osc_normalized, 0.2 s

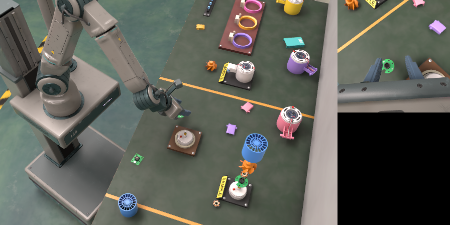R 502 205 69, 22 62 -75, 94 -33 0, 49. Base. Camera 925 -451 1140, -34 46 -82, 80 60 0

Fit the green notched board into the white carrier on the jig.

[-0.074, 0.070, -0.101, 0.025, -0.007, -0.169, 0.11, 0.000, 0.000, 0.000]
